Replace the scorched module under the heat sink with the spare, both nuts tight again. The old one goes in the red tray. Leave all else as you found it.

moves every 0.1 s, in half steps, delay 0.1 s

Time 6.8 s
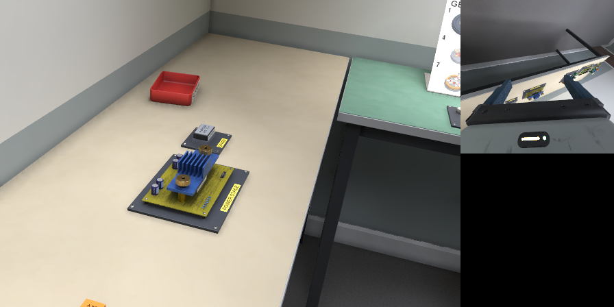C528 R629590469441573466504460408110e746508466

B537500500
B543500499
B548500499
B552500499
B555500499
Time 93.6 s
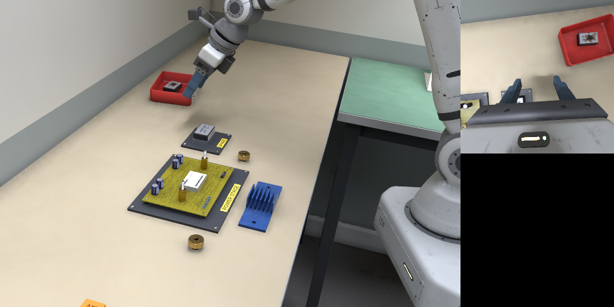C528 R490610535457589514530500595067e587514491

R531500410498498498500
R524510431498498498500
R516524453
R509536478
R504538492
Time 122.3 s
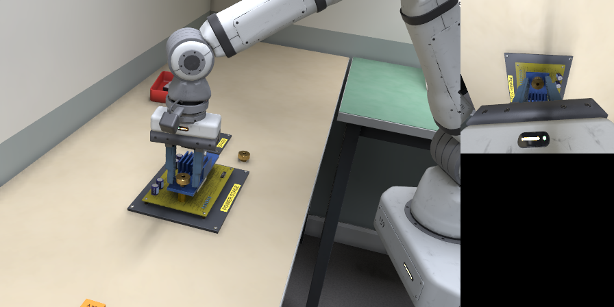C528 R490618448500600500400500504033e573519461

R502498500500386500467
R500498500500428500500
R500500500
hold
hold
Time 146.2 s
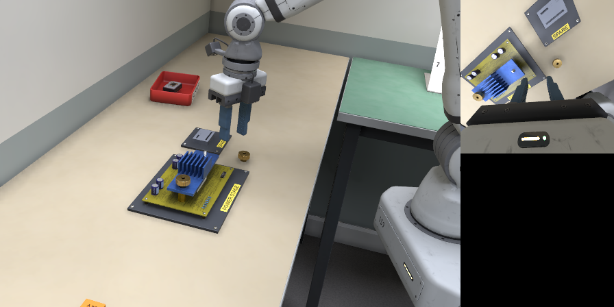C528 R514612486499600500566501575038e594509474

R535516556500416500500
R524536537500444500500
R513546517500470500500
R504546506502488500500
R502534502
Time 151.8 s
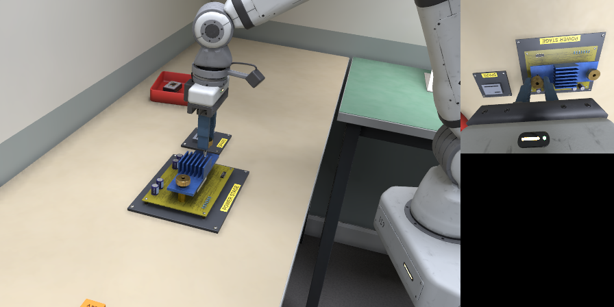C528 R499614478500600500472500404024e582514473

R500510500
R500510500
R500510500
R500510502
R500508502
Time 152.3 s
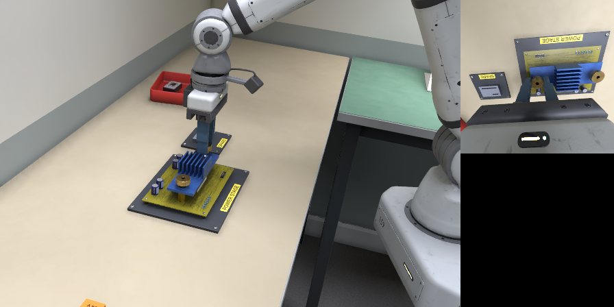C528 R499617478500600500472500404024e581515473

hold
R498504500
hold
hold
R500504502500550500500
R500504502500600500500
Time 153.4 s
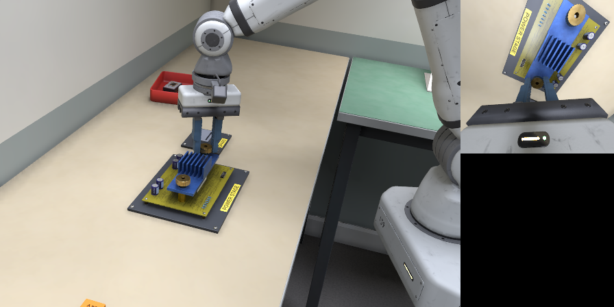C528 R499618478499600500401499484024e581514473

R502504502502624498500
R502504500502622498500
R502504500502622498500
R502504500500624498500
R502504500500624498500
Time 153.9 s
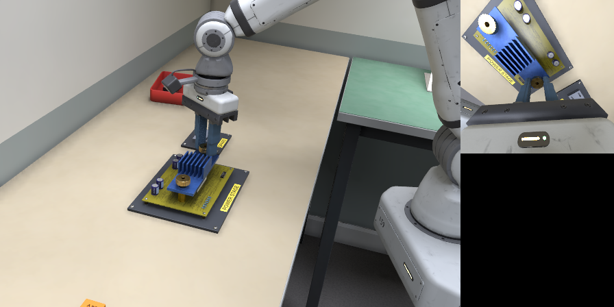C528 R500618478499600500443499582024e581514473

R502504498500622498500
R502504498500622498500
R502504498500624498500
R500504498500624498500
R500504498500622498500
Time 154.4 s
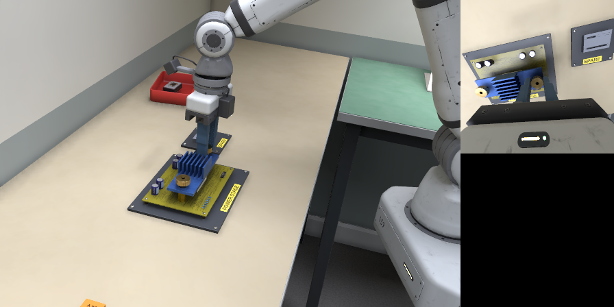C528 R500618478499600500550500587024e581514473

R500504498500622498500
R500504498500624498500
R500504498500624498500
R498504498500622498500
R498504500500622498500
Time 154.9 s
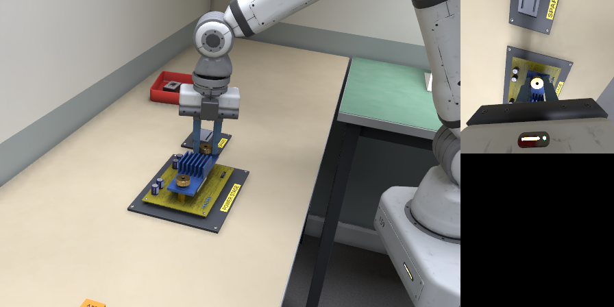C528 R499618477499600500600501493024e581514473

R498504500500624498500
R498504500500624498500
R498504500500622498500
R498504500500614498500
R498504500500574498500
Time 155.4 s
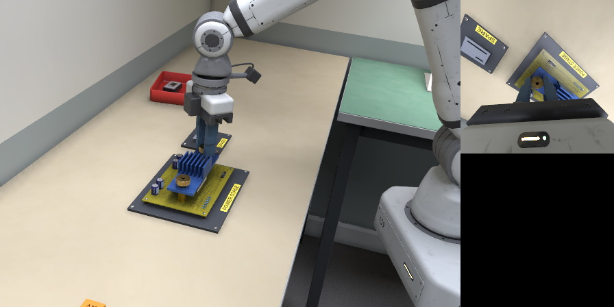C528 R499618478500600500538500407024e581515473

hold
R498504500500506500500
hold
hold
R498504500500500500510
R498504500500500500508
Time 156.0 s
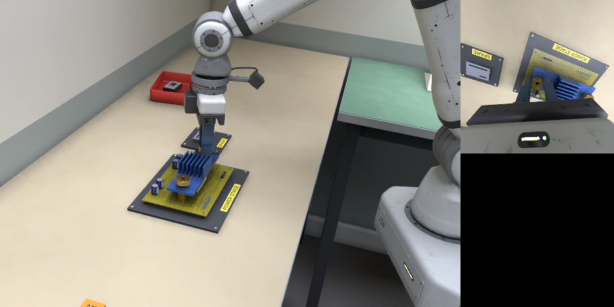C528 R499618478500600500516500401024e580515473

hold
hold
R502500500500492500500
R502498500500450500500
R500500500500406500500
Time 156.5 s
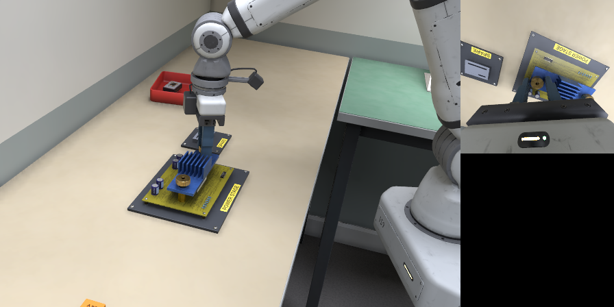C528 R499619478500600500523500403032e580515473

R500500500498384500500
R502500500498378500500
R502498500498378500500
R500498500500378500500
R500500500500378500500
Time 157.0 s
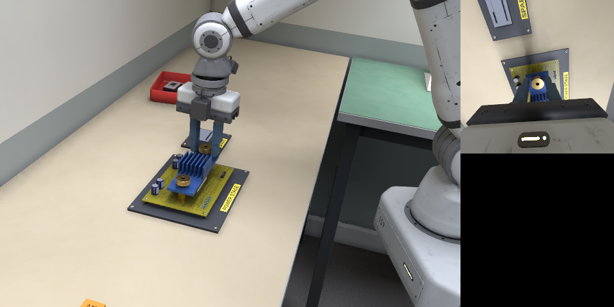C528 R499618478500600500596500474032e580515473

R500500500498378500500
R500500500498380500500
R500498500498380500500
R502498500498378500500
R502500500498378500500
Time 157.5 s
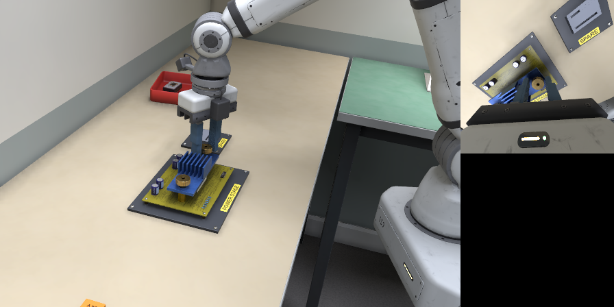C528 R499618478500600500566500575032e580515473

R500500502500378500500
R500500500500378502500
R500498500498378500500
R502498500498380500500
R500500500498380500500
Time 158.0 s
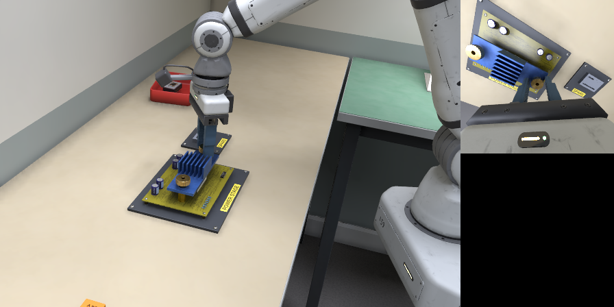C528 R499618478500600500460500592032e580515473

R502500500500378502500
R500500500500378502500
R500498500500378500500
R500498500498378500500
R502500500498388500467
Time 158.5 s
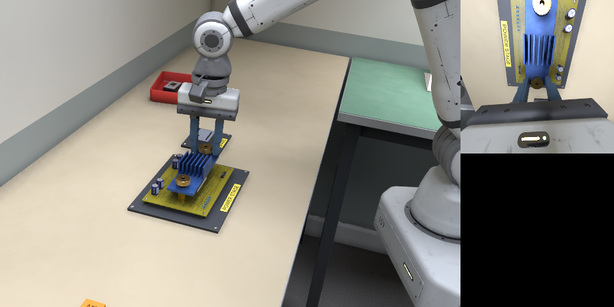C528 R499618478500600500400500503032e581515473

R502500500500430500500
R500500500500472500500
hold
R500500500500510500500
R500500500500552500500
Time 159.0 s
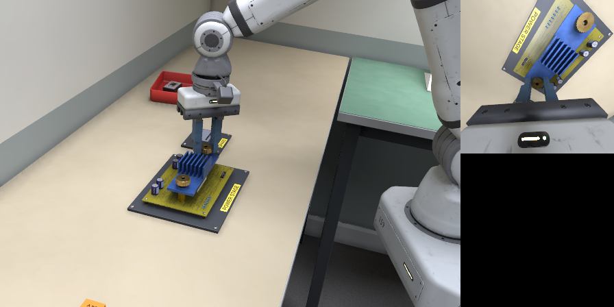C528 R499618478500600500408500462024e581515473

R500500500500596500500
R500500500502616500500
R500500500502620500500
R500500500502622498500
R500500500500622498500
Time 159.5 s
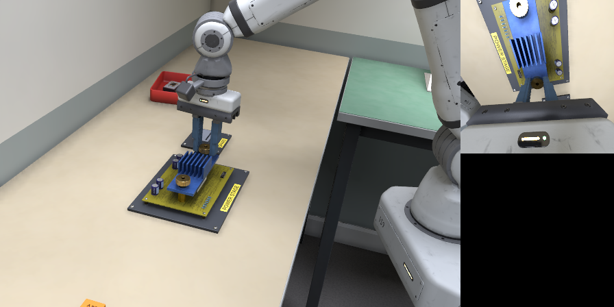C528 R499618478500600500413500550024e581514473

R500500500502622500500
R500500500502622500500
R500500500500622500500
R500500500500620500500
R500500500502620498500
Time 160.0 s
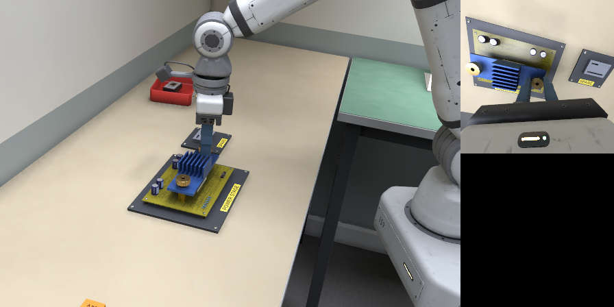C528 R499618478500600500508500600024e581515473

R500500500502622498500
R500500500502622500500
R500500500502622500500
R500500500502622500500
R500500500502622498500
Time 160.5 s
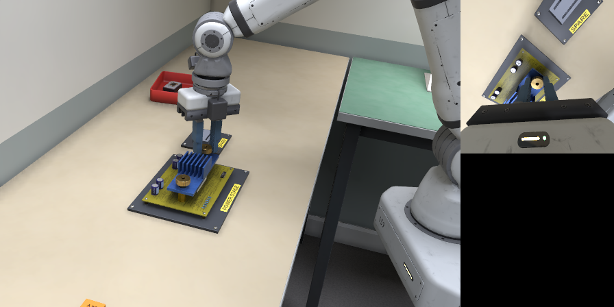C528 R499618478500600500593500536024e581515473

R500500500502622498500
R500500500500622500500
R500500500500622500500
R500500500500622498500
R500500500502620498500
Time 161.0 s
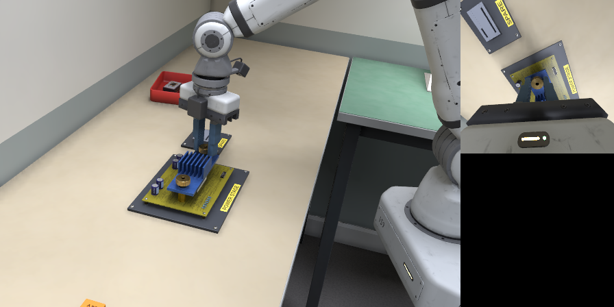C528 R499618478500600500573500431024e581515473

R500500500502612500500
R500500500500572500500
R500500500500528500500
hold
hold
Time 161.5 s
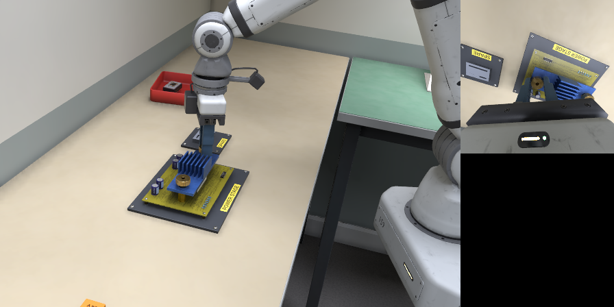C528 R499618478500600500516500401024e580515473

R500500500500500500510
R500500500500500500509
hold
hold
R500498500500490500500
R500500500500450500500
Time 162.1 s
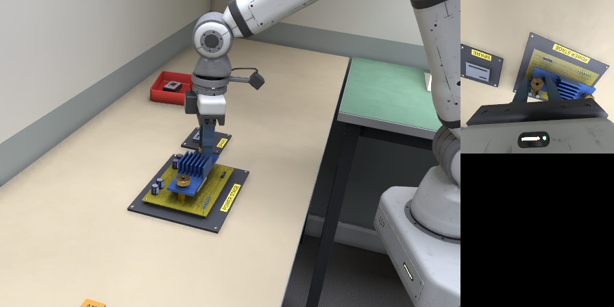C528 R499618478500600500516500401033e580515473

R500500500500406500500
R500500500498384500500
R500498500498378500500
R502500500498378500500
R502500500498378502500
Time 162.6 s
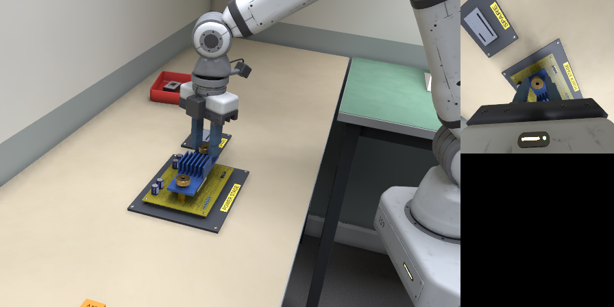C528 R499618478500600500582500443033e580515473

R500500500498378502500
R500498500500378500500
R500500500500380500500
R500500500498380500500
R500500502498378500500
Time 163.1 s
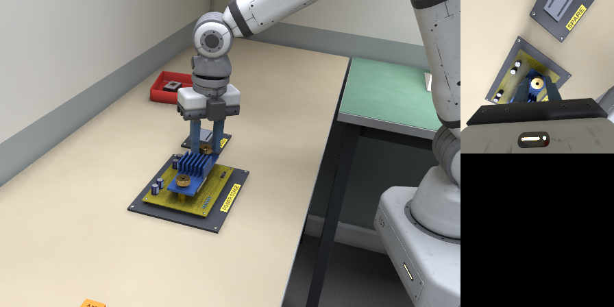C528 R499618478500600500587500550033e581515473

R500500500500378500500
R500500500500378500500
R500500500498378500500
R500500500498378500500
R500498500498380502500
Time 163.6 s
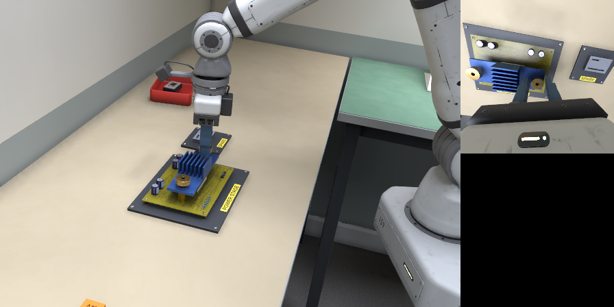C528 R499618478500600500493500600033e580515473

R500498500500380502500
R502500500500378500500
R500500500500378500500
R500500500498378500500
R500500500498378500500
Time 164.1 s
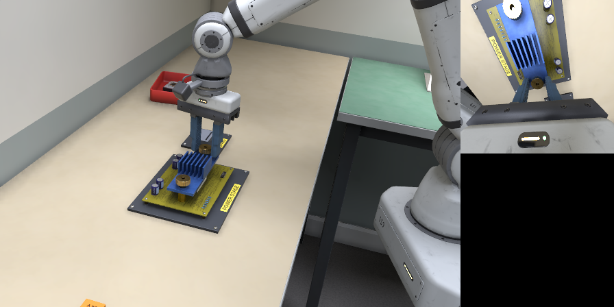C528 R499618478500600500407500537033e580515473

R500500500498388500467
R500500500500428500500
hold
hold
R500498500500508502500
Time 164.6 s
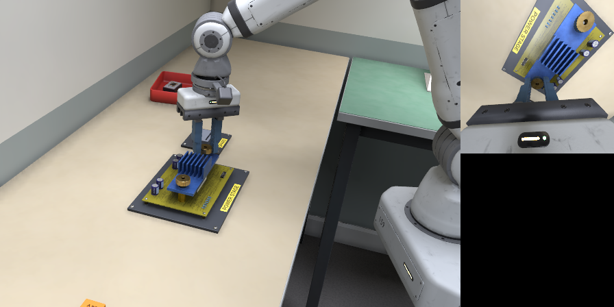C528 R499618478501600500408501461024e580515473

R500498500500550500500
R500500500500596500500
R500500500502618500500
R500500500502620500500
R500500500502620500500
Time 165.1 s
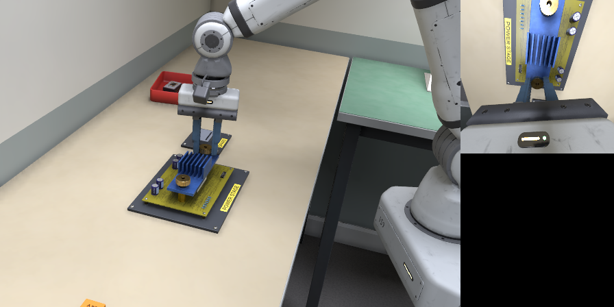C528 R499618478500600500402500519024e580515473

R500500500500622498500
R500500500500622500500
R500500500500622500500
R500500500502622498500
R500500500502622498500
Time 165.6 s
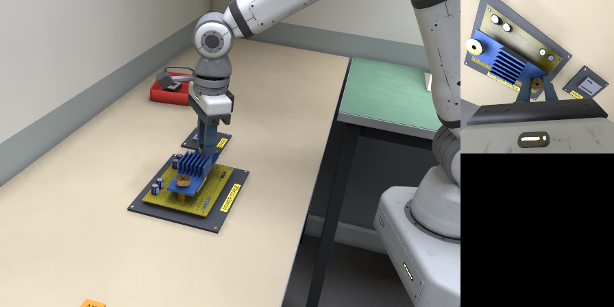C528 R499618478500600500474500597024e581515473

R500500500502622500500
R500500500502622500500
R500500500502622500500
R500500500502622500500
R500500500502620500500
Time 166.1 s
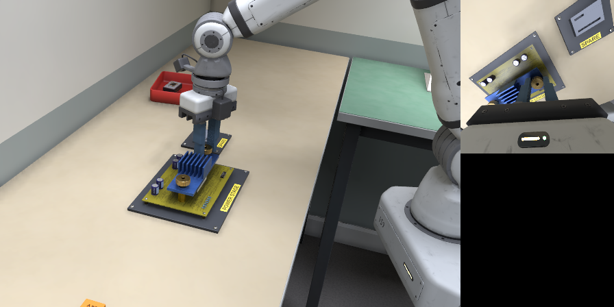C528 R499619478500600500576500565024e580515473

R500500500502620498500
R500500500502622498500
R500500500502622498500
R500500500502622500500
R500498500500622500500
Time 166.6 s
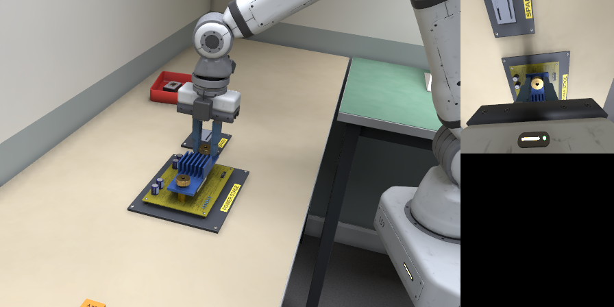C528 R499619478500600500592500460024e580515473

R500500500500622500500
R500500500500614500500
R500498500500572500500
hold
R500498500500504498500
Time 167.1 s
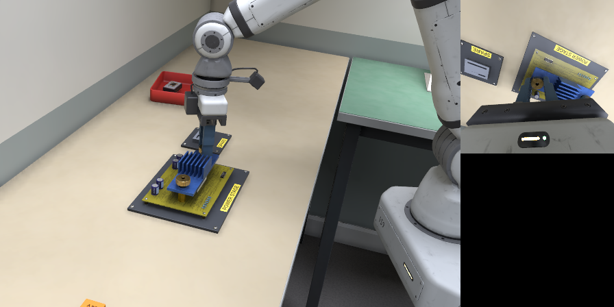C528 R499619478500600500518500402024e581515473

hold
R500498500500500500500
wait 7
R500496500500500500510
R500496500500500500509
hold
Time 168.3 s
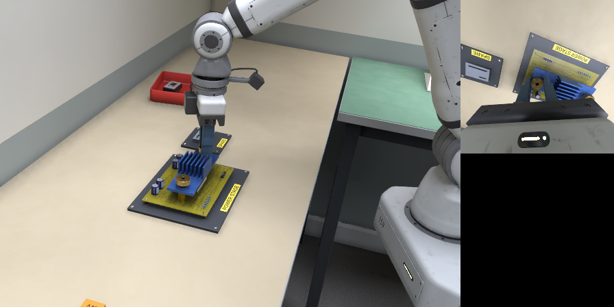C528 R499619478500600500516500401024e580515473

hold
hold
hold
R500500500500472500500
R500500500500426500500
R500500500498392500500
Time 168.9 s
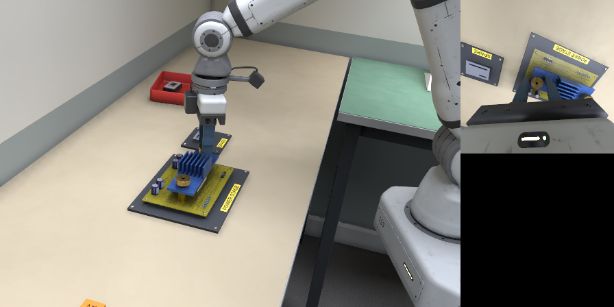C528 R499618478500600500523500403033e580515473

R502500500498380500500
R500500500498378502500
R500500500498378502500
R500500500500378500500
R500500500500378500500
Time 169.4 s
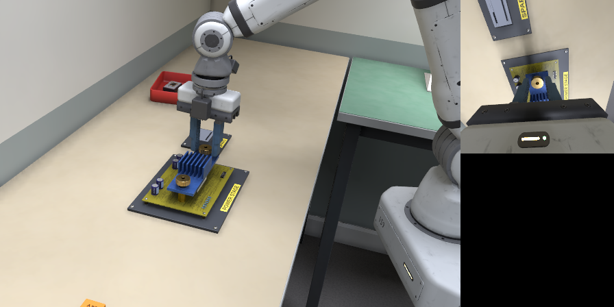C528 R499618478500600500596500474033e581515473

R500500500498378500500
R502500500498380500500
R500500500500380500500
R500498500500378500500
R500500500498378500500
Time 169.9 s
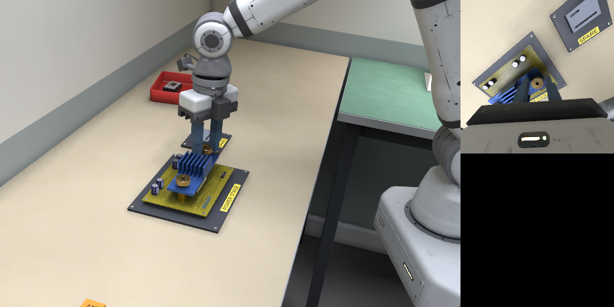C528 R499618478500600500566500575033e580515473

R500500500498378500500
R500500500498378500500
R500498500498378500500
R502500502500380502500
R502500500500380502500
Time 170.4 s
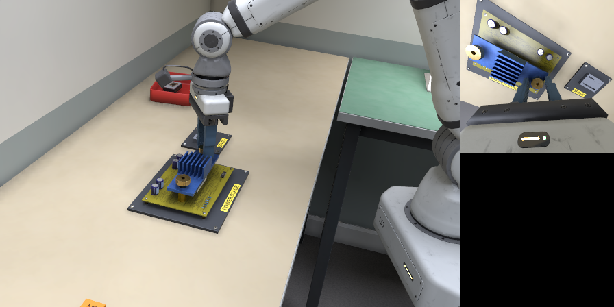C528 R499618478500600500460501592033e580515473

R500500500500378500500
R498498500498378500500
R500500500498378500500
R502500500498378500500
R500500500500406500467
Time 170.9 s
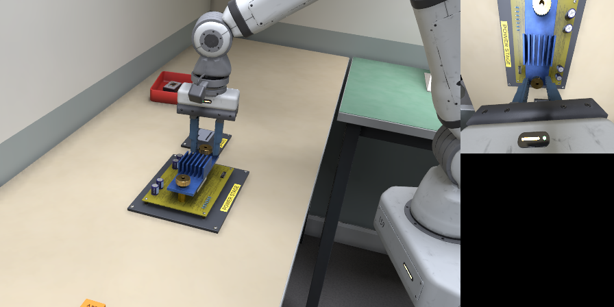C528 R499618478500600500400500504033e580515473

R500500500500454500500
hold
hold
hold
hold
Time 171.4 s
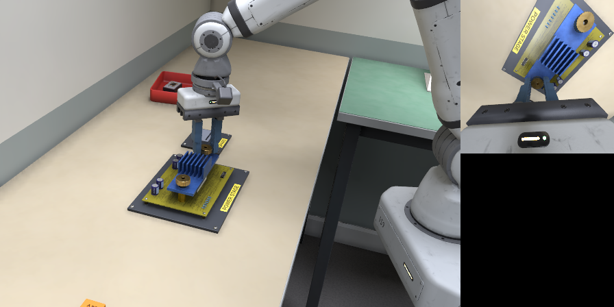C528 R499618478500600500408500461024e580515473

R500498500500526500500
R500500500500574500500
R500500500502610500500
R500500500502620500500
R500500500502620500500
